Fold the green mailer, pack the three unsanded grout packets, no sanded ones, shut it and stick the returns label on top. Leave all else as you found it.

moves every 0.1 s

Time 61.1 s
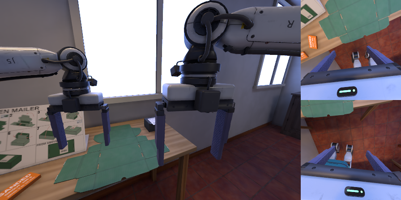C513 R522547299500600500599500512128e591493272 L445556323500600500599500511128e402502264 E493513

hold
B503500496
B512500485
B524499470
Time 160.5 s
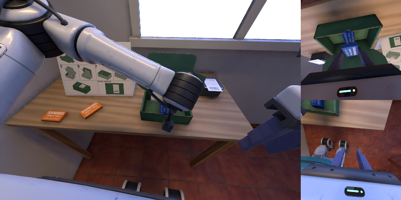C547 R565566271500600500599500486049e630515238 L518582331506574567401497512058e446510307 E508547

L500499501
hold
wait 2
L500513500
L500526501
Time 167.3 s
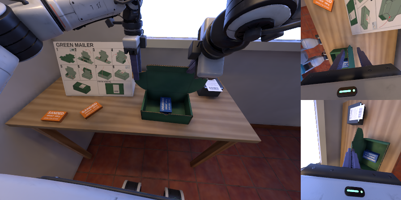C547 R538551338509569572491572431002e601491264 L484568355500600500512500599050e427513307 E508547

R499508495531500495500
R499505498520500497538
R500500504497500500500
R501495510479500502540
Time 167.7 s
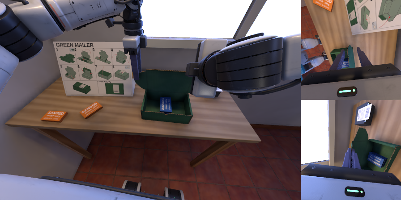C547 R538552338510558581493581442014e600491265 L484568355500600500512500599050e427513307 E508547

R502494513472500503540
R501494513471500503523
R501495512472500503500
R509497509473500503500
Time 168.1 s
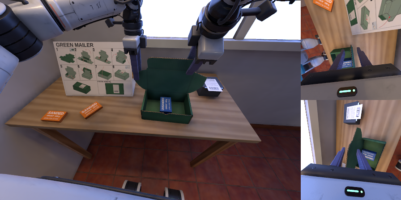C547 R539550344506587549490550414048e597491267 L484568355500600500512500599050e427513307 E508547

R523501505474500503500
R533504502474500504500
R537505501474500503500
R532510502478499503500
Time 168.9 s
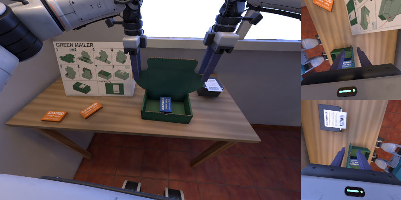C547 R557566346500600500489500401048e592505280 L484568355500600500512500599050e427513307 E508547

R501519502e503506501
hold
hold
hold
R500500500500500500460 L500500500500500500460
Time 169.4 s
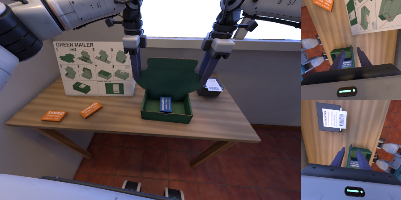C547 R558568346500600500489500401048e593506280 L484568355500600500512500599050e427513307 E508547

R500500500500500500460 L500500500500500500460
R500500500500500500460 L500500500500500500460
R500500500500500500462
L500500500500500500466
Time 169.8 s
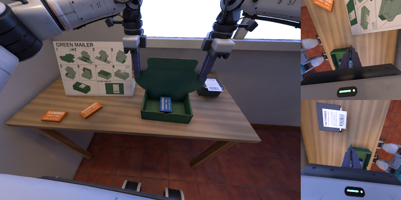C547 R558568346500600500489500401006e593506280 L484568355500600500512500599010e427513307 E508547

hold
hold
hold
hold
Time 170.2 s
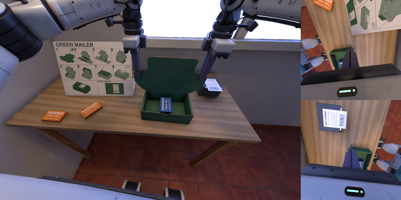C547 R558568346500600501489501401002e593506280 L484568355500600500512500599002e427513307 E508547

hold
R500500499499503500500 L500500500500497500500
R501500500500508500500 L502500500500492500500
R501500498500515500500 L502500499500486500500
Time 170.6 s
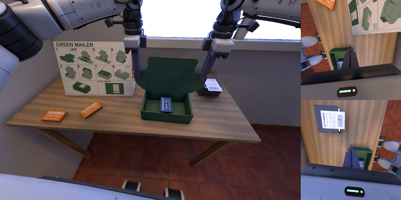C547 R558568346500600500480500402002e593506280 L484568355500600500503500600002e428513307 E508547

R499500494500522500500 L502500494500478500500
R497500491500528500500 L502500490500472500500
R495500490500532500500 L504500489500469500500
R493500490500534500500 L505500489500466500500
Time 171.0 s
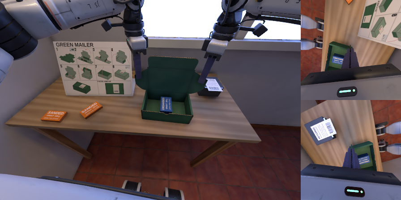C547 R556568342500600501441501419002e595504278 L485568351500600500462500592002e426511306 E508547

R490500490500536500500 L507500488499464500500
R488500491500537500500e497489497 L508500489499463500500e502492497
R487500492499537500500e494489498 L510500490500463500500
R486500494500537500500e493491499 L511500491500463500500
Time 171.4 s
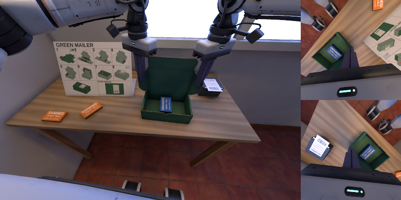C547 R552569339500600501407500463002e594500276 L489568346500600500419500558002e426509306 E508547

R486500496500536500500e491492500 L512500493500463500500
R485500498499536500500e488492501 L513500495499463500500
R485500500499535500500 L513500497499464499500
R488501498503528500500 L510501496503472499500
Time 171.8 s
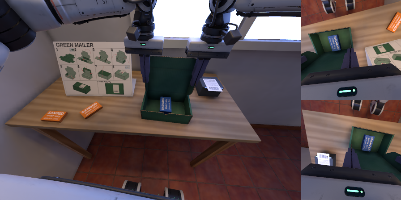C547 R546568338500600500401500515002e589497276 L495568344500600500400500508002e430506305 E508547

R493504493510514499500 L504504492510486498500
R497507488516504498500 L500507488516496498500
R498510485519500498500 L498510485519500498500
R499513485522500497500 L498512485522500498500
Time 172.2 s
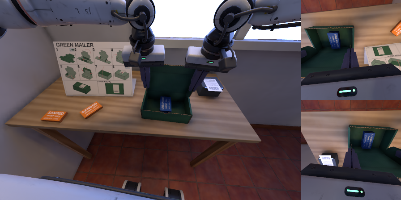C547 R544572333503596527402497522002e596491268 L495572339503596526400503502002e421503302 E508547

R499515485523500497500 L498515485523500498500
R499517484522500497500e508494487 L498516485523500498500
R499519486522500497500e504502499 L498517487522500498500
R499519489521500498500e499507508 L498517490521499498500
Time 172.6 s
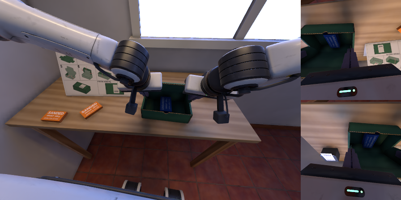C547 R544579327507580559402495520002e600488262 L494579333507581559400506504002e418500299 E508547

R499517491518500498500e497516517 L498516491519499498500
R499513494514501499500e498520519 L499512494514499498500
R499507497 L501505498507500499500
hold
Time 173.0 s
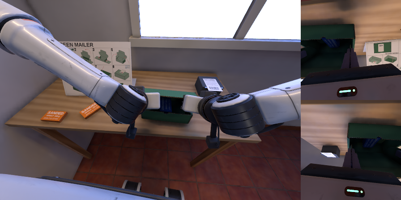C547 R543583325509569572402493519002e598493268 L494583330509569572400508505002e424501302 E508547

hold
hold
L500499500500500500524
R500501500500499500500
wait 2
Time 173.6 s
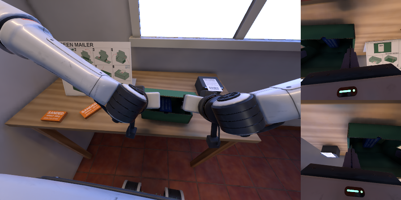C547 R543583325509569572402493519002e599493268 L494583331509569571400508505012e424501302 E508547

hold
R500501500
L499496492495499501500
L496487474485499502500
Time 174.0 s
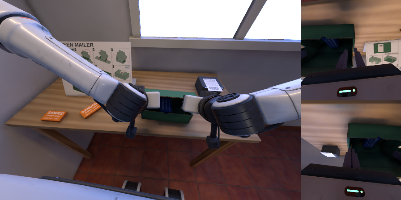C547 R543583325509569572402493519002e598493268 L494582329508572569400507504026e424500301 E508547

L486484466478500503507e470485484
L468490473476500503500
L461495489477501501520
L466492505479503498500
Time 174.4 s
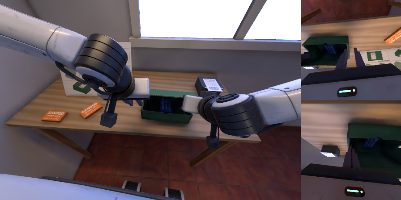C547 R543583325509569572402493519002e599493268 L482577319506590543400505503026e406499294 E508547

L478484519482505494539
L490476531486506490500
L499473537488506487519
L503473538489506487500
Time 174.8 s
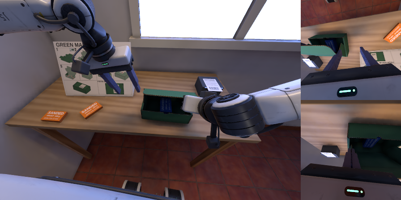C547 R543583325509569572402493519002e599493268 L477568330522596519402521508083e393507289 E508547

L512481531490506485521
L528494518489506483500
L540508507489505482516e513517516
L545517501491504483500
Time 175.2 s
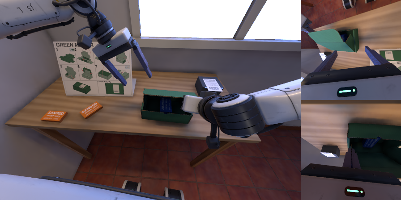C547 R543583325509569572402493519002e598493268 L488564339546589500412545511120e397514295 E508547

L542525499494502487500
L537534497497501493500
L527536497
L513531498
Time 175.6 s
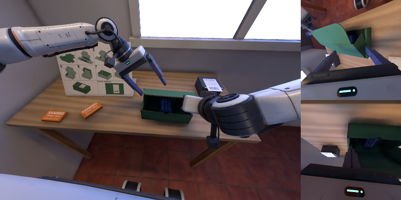C547 R543583325509569572402493519002e598493268 L503577338556583493418556510119e403522301 E508547

R500501500499500501524 L503521499
L499510500
hold
hold
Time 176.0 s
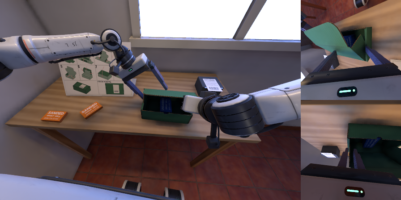C547 R543583325508569571402493519026e599494268 L504582338556582494418557509119e403524302 E508547

hold
hold
R499494493496500500500
R497484474487501501500
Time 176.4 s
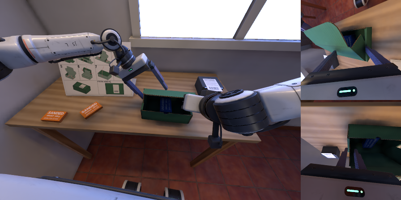C547 R543582322509573568402493519026e599492267 L504582338556582494418557509119e403524302 E508547

R495475459482500502500
R494471456484500502500e512479465
R492469458487500502482e507482469
R488469461489500501500e502484476
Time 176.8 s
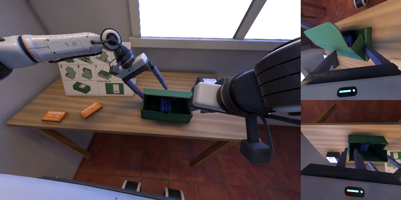C547 R540568303506586551402494521026e604484253 L504582338556582494418557509119e403524302 E508547

R481472472494499500474e490483487
R469479491500498498500e471479503
R459486508505497497500e455478514
R454489518508496496500e447481517
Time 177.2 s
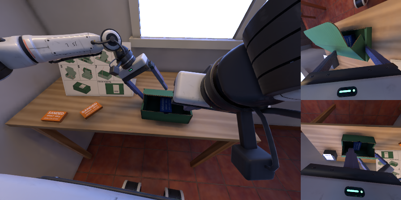C547 R526560301507585553402497517000e592475253 L504582338556582494418557509119e403524302 E508547

R452490521510496496500e445485515
R452491522510496497500e446490512
R461493518508496498500e458494507
R480496509e480497503
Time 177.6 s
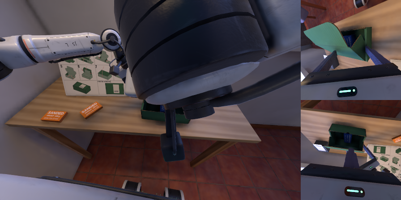C547 R508556309508577563401501512000e570470258 L504582338556582494418557509119e403524302 E508547

Re496500500
L500504499
hold
R500500501501500500500
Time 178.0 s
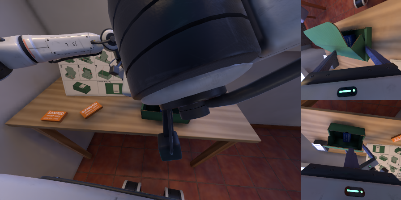C547 R507556309507577564401500512000e569470258 L504582338556582494418557509119e403524302 E508547

hold
R501506505
R501512509
R501515507
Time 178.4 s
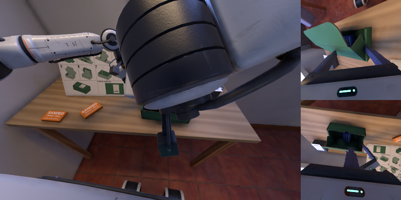C547 R508560311508576564401500512000e568471259 L504582338556582494418557509119e403524302 E508547

R500515502 L500504499500501501500
R500517498 L500504499500501502500
R500520497 L500505499
R500522500 L500505499500500502500
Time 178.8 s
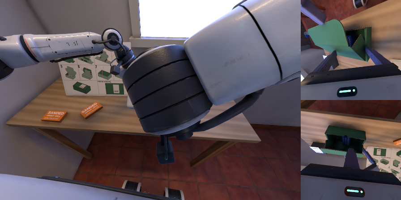C547 R508567310508576564401500512000e565472262 L504582339555583494417555509119e404524302 E508547

R501523503 L500505499500501503500
R501524506 L500505499500501503500
R502524509 L500506498500501503500
R502521512 L500505497500501503500
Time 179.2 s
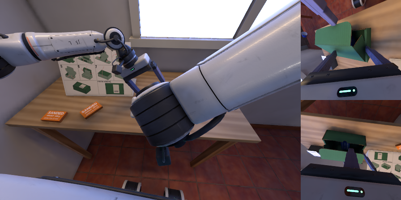C547 R508577312507577564401500512000e560476267 L505583339552585494416553510120e406523303 E508547

R502518515e493508510 L500505497500501503500
R502516518e494508509 L500506497500501503500
R503515519 L501506498500501504500
R502513515 L502508498500501508500
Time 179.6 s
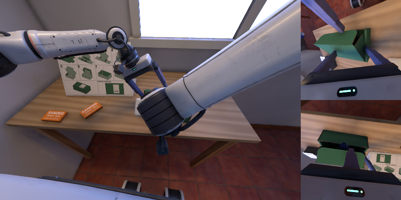C547 R509584318507577564401500512000e558480272 L505583339549587495413549510120e407522303 E508547

R501510509 L502510497501500513500
R501508503 L503512497502501515500
R501508500 L503512497501501515500
R500507498 L502511499501500514500
